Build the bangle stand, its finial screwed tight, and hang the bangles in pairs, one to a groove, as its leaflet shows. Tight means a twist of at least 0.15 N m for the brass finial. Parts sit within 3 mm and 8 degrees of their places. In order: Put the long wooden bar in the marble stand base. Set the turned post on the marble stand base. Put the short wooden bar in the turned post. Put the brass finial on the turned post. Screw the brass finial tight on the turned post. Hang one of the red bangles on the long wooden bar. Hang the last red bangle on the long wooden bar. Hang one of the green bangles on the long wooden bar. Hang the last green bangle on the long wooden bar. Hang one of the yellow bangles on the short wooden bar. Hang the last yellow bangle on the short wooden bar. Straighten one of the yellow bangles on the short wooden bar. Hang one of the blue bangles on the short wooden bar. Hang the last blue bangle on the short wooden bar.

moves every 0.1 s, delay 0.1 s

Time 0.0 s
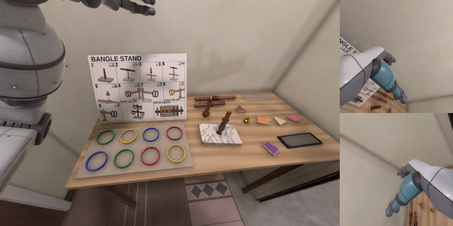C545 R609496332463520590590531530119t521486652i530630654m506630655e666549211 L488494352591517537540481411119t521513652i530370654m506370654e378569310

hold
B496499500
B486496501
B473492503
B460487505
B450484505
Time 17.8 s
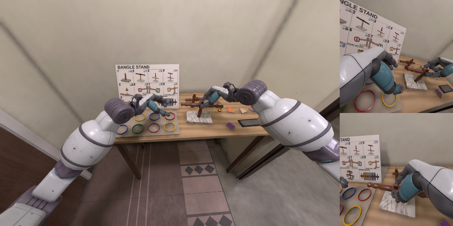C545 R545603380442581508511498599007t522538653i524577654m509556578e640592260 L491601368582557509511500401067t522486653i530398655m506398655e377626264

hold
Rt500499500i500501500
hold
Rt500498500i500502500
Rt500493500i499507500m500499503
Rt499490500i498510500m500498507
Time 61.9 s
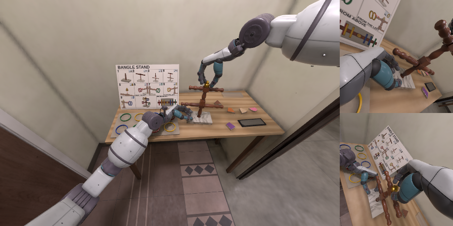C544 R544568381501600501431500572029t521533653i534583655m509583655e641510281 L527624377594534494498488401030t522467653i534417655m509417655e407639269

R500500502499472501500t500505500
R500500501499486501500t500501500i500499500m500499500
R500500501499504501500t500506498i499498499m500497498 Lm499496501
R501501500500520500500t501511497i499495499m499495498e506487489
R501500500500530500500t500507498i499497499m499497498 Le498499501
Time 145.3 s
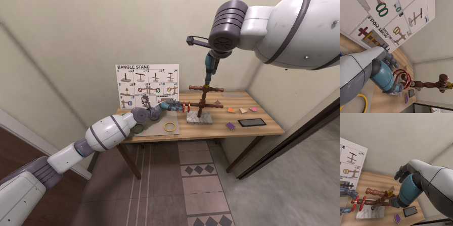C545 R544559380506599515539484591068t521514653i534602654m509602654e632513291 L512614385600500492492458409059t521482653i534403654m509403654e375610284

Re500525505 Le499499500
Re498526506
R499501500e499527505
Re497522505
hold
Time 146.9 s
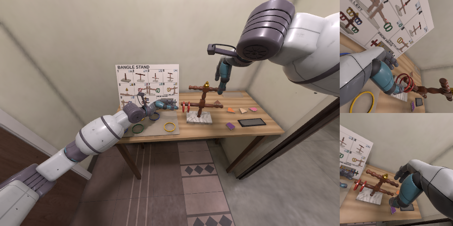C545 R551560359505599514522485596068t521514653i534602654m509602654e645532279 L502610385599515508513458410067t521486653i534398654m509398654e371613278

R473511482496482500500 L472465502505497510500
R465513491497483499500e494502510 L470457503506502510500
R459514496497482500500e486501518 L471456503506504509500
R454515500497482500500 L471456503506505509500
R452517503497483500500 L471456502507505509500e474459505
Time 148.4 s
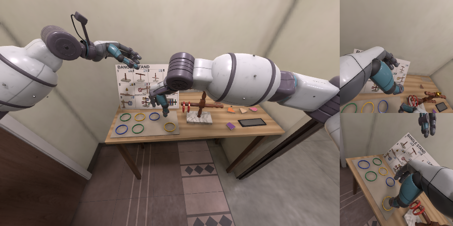C545 R482590355501600502444498583068t521514653i534602654m509602654e613545310 L456545388582557510511500401068t521486653i534398654m509398654e344566279

R455527504500492501500 L500500501
R455528504499492500500e463515516
R456527503499493500500e462513515
R456526503500494501500e463515512
R462523502500494501500e468514509
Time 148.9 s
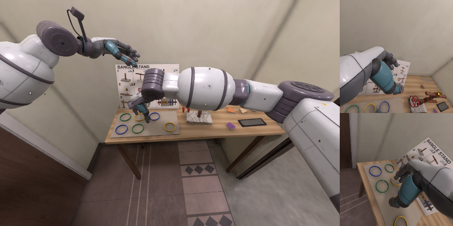C545 R458605356501600500433500574068t521514653i534602654m509602654e592553319 L455545388581558509511500401068t521486653i534398654m509398654e344565280

R470519502500495501500
R483512502
R494504502
hold
hold
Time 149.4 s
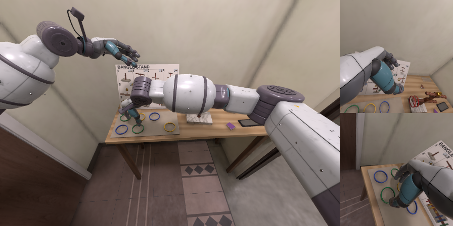C545 R447612357500600500429500570068t521514653i534602654m509602654e581559322 L455545388581557509511501401068t521486653i534398654m509398654e344565279

hold
hold
R500511501
R500522501
R500526501
R500522502e499509498
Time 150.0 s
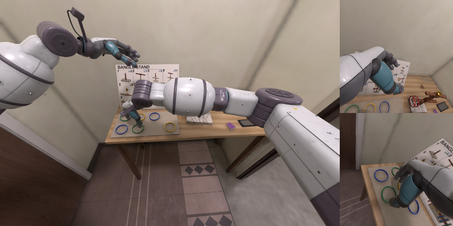C545 R447616357500600500429500570068t521514653i534602654m509602654e581562322 L455545388581557509511501401068t521486653i534398654m509398654e344565280

R500518501
R500513500
R500512499
R500511500
hold
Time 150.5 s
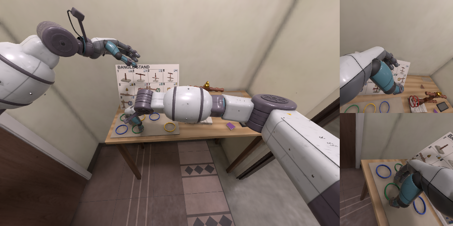C545 R447625358500600500429500570068t521514653i534602654m509602654e580567321 L455545388581557509511501401068t521486653i534398654m509398654e344565280

R500502500
Rt500503500i500498500m500498500
Rt500506500i500494500m500495500
Rt500510500i500491500m500492500
Rt500511500i500489500m500490500
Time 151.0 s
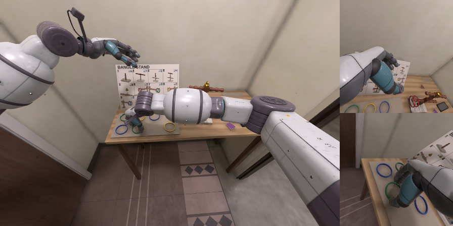C545 R447627358500600500429500570064t521515653i534600654m509600654e580568320 L455545388581557509511501401068t521486653i534398654m509398654e344565280

Rt500511500i500489500m500489500
Rt500510500i500490500m500489500
Rt500498500i499496500m501500500
Rt500501500i499500500m500498499
R501502500500499499500t500507499i499498500m500496498
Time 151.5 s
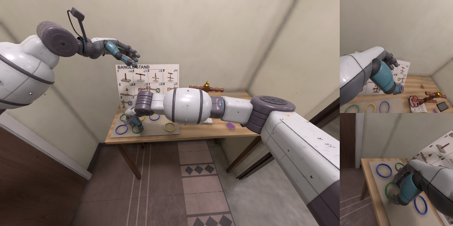C545 R447627358500600500429500570047t521522654i534587655m509591656e580568320 L455545388581557509511501401068t521486653i534398654m509398654e344565280

Rt501512498i499496499m500493498
Rt501516497i499494498m500491497
hold
Ri499494499
hold
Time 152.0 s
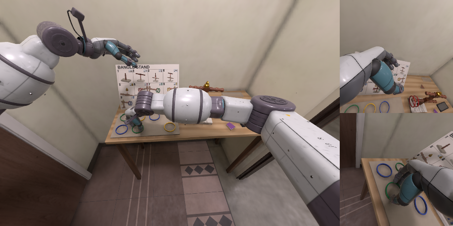C545 R447627358500600500428500569047t521522653i534587654m509592655e580567320 L455545388581557509511501401068t521486653i534398654m509398654e344565280

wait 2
R504492500499501501500
R509483499498503502500
R522482499497505505500e526495493
R536487498496508508500e541501485
R548492498494511510500e553507476
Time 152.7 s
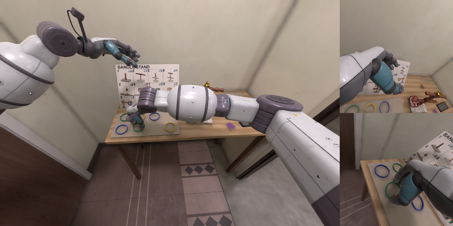C545 R452622357496600498431499572047t521523653i534587655m509592655e586566319 L455545388581557509511501401068t521486653i534398654m509398654e344565279

R553495497493512511500e557510469
R555495497493512512500e557510464
R554496497492512512500e555508461
R554496497492512511500e552505459
R554496498493512511500e550502457
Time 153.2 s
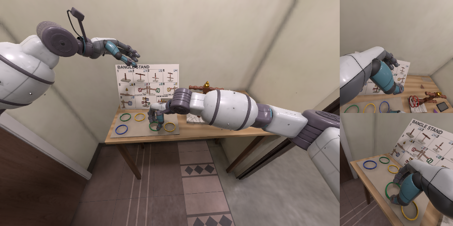C545 R478618355474596490449496586047t521523653i534587655m509592655e616570301 L455545388581557509511501401068t521486653i534398654m509398654e343565279

R555496498493513512500e547500455
R555496498492513512500e544497453
R554496499492512512500e540494453
R554496499493512512500e536492453
R554496498493512511500e534491452
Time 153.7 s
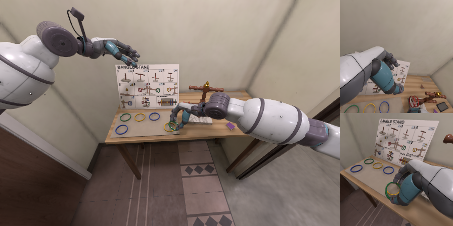C545 R507615354451586486472499596047t521523653i534587655m509592655e641570276 L455545388581557509511501401068t521486653i534398654m509398654e343565279

R554496499493512512500e530488453
R554496499492512512500e527484455
R554496499492512512500
R553496499493513512500
R553497499493513511500
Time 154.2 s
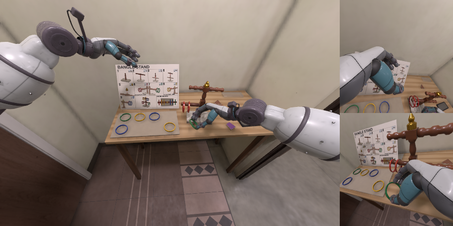C545 R536611353430571490494508599047t521523653i534587655m509592655e657563251 L455544388581557509511501401068t521486653i534398654m509398654e344565279

R551497500493512511500
R549496502493512512500
R547498504493512512500
R545497507493512512500
R542498509493513512500
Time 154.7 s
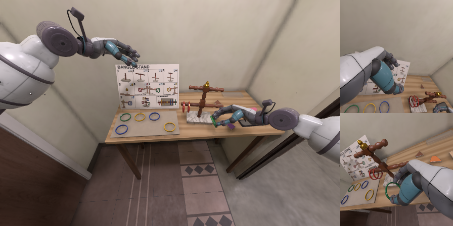C545 R563609354415553500514522597047t521523653i534587655m509592655e664555232 L455544388581557509511501401068t521486653i534398654m509398654e344565280

R538498511493513511500e503492488
R533498515493512511500e501495496
R529498520493512512500 L500500500
R522500527493513512500
R514501532493512511500
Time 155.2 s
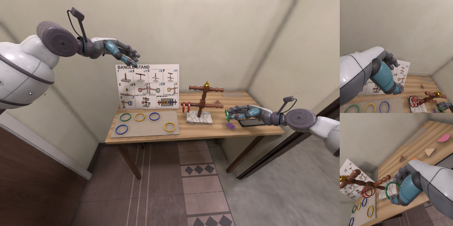C545 R583607363407533515528539587047t521523653i534587655m509592655e665553226 L455545388581557509511501401068t521486653i534398654m509398654e344565280

R506501531495510509500
R501501526496508506500
R499501515498505503500
hold
hold
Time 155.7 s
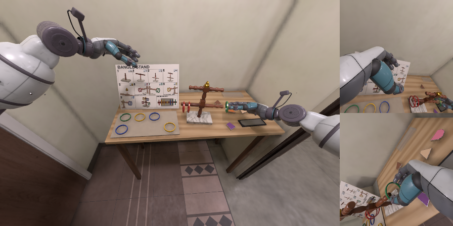C545 R586606377406521528534552578047t521523653i534587655m509592655e663558234 L455545388581558509511500401068t521486653i534398654m509398654e344565279

hold
R500500500
hold
R499500501
R496501505500498503500
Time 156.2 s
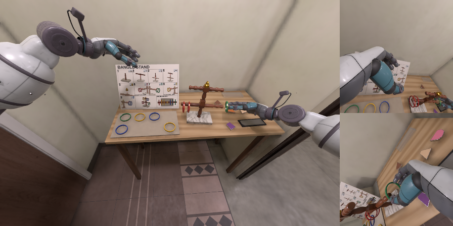C545 R586606377406521528535551578047t521523653i534587655m509592655e663558234 L455545388581557509511501401068t521486653i534398654m509398654e344565279

R492502509501495505500
R490503511501495505500
R491501511501496505500
R491499509501496505500e494512512
R492499507501496504500
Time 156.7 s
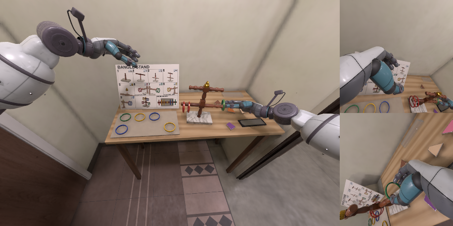C545 R582607382403513521525553581047t521523653i534587655m509592655e660565239 L455545388581558509511500401068t521486653i534398654m509398654e344565279

R495499505
R497501502500499501500
R491503498501498503500
R485505495501496505500
R481507494501495506500
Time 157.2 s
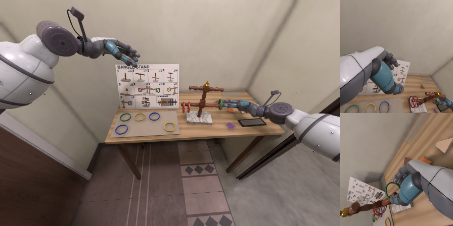C545 R577607383402507516517553583047t521523653i534587655m509592655e658569243 L455544388581557509511501401068t521486653i534398654m509398654e344565280

R481507495501495506500
R483508495501496505500
R488507496501497504500
R493508497500498502500
R498508499t502515498m500491498
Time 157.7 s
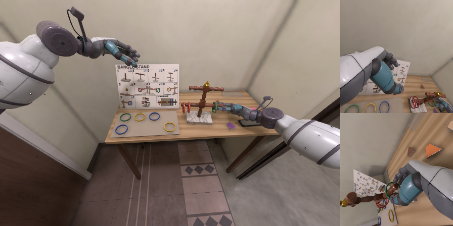C545 R569610380400498509506553585047t521523653i534587655m509592655e655578244 L455544388581557509511501401068t521486653i534398654m509398654e344565280

R500506500t501511498i500498499m500494498
Rt501503499i500504500m500500499
Rt501497500i500509500m500504500
Rt501496500i500509500m500505500
Rt500495500
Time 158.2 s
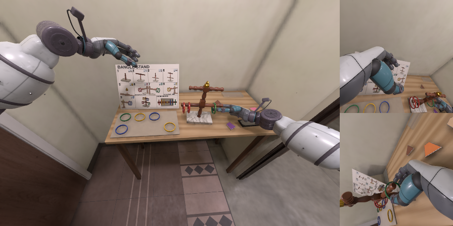C545 R569612379400498508506553585050t521523653i534593654m509594655e654580244 L455544388581557509511501401068t521486653i534398654m509398654e344565280

Rm500502500
Rt500499500
hold
hold
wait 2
R510500499t500497500i500503500m500503500
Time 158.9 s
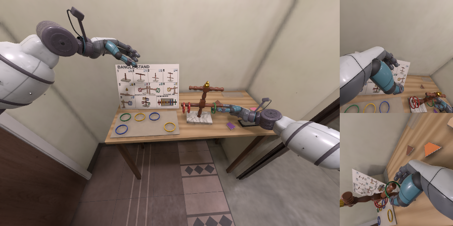C545 R569612379400498508506553585058t521519653i534597654m509597655e654579244 L455544388581557509511501401068t521486653i534398654m509398654e344565280

R520499498t500495500i500505500m500505500
R524498498500501499500e505492494
R523498497499503497500
R521496496499507493500
R520493495498510490500
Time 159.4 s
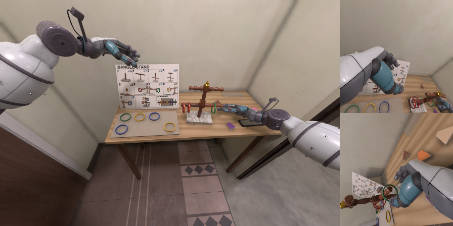C545 R578612379401501510509553584067t521514653i534602654m509602655e656576241 L455544388581557509511501401068t521486653i534398654m509398654e343565280

R519491493498512489500
R517491491498512488500
R505492480499507488500
R490493468500502488500
R478495459500498488500
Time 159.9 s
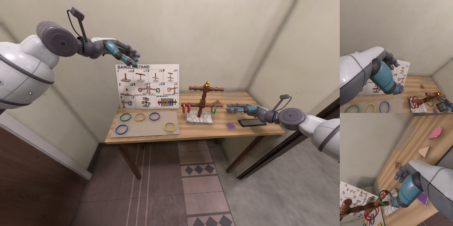C545 R586609374406521528535551579067t521514653i534602654m509602655e663557232 L455544388581557509511501401068t521486653i534398654m509398654e344565280

R472494457500495488500
R465496461500493488500
R458497469501492487500
R451498479501492485500
R447498487501492485500e495510526
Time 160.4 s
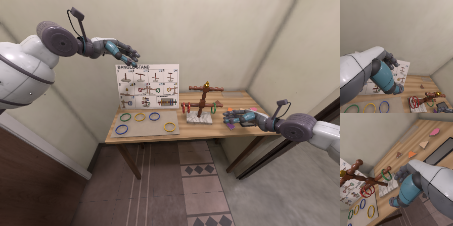C545 R570607353412542522540541582067t521514653i534602654m509602655e666549224 L455544388581557509511501401068t521486653i534398654m509398654e344565280

R445498495501492485500e491514539
R445497500501492485500e487518547
R444498502501492485500e482520554
R444499505501493485500e477519560
R444499508501493485500e472516564
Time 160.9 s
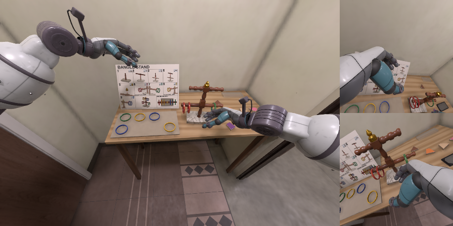C545 R541607349425565512537528588067t521514653i534602654m509602655e660557245 L455545388581558509511501401068t521486653i534398654m509398654e344565280

R444499510501493486500e465514566
R445500510501493486500e459510566
R445500511501493486500e454507565
R445500511501493487500e450503562
R445500512501494487500e446500559
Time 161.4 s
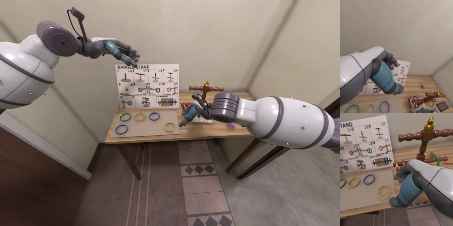C545 R512607354443582504532517593067t521514653i534602654m509602655e640564280 L455545388581558509511500401068t521486653i534398654m509398654e344565280

R445500513501494487500e443497555
R445500513501494488500e441494550
R446501513501494488500e439492545
R446501514502495488500e438491540
R446501514502495489500e437490535
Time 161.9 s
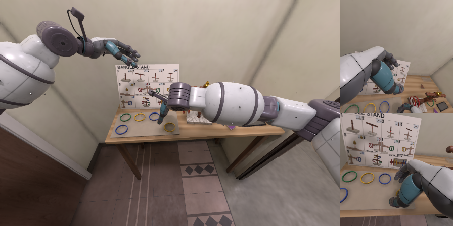C545 R483608361464593500523509597067t521514653i534602654m509602655e610561309 L455545388581558509511500401068t521486653i534398654m509398654e344565280

R446501515501495490500e437489530
R447502516501495490500e437489525
R447502516502495490500e436489520
R448502516502496491500e438491515
R448502517502496492500e437491511
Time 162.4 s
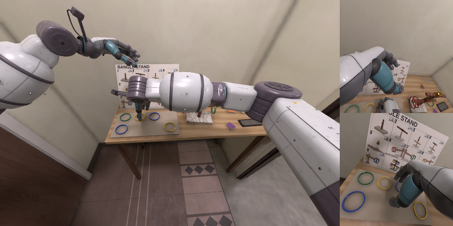C545 R455610369483599499515504599067t521514653i534602654m509602655e574556324 L455544388581558509511500401068t521486653i534398654m509398654e344565280

R448503518502496492500e438491507
R450503518502496493500e438491504
R457503515501497494500e448494500
R467502513501498496500e459496498
R482501508
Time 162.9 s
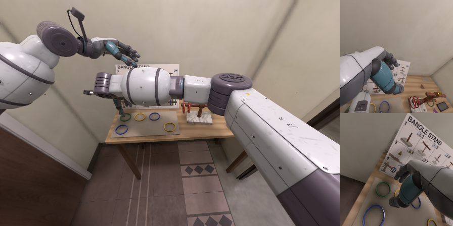C545 R428611379499600499509501600067t521514653i534602654m509602655e541551328 L455545388581558509511500401068t521486653i534398654m509398654e344565280

R495500503501499500500
R501500501
R501500500501500501500
R501501500
hold
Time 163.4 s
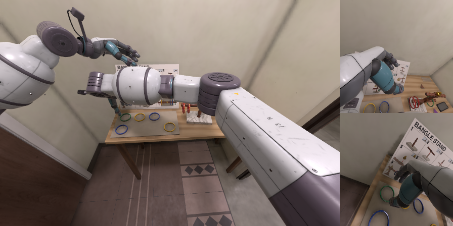C545 R423611381500600500507500600067t521514653i534602654m509602655e534550328 L455545388581558509511501401068t521486653i534398654m509398654e343565280

hold
hold
hold
R501500501
hold
hold
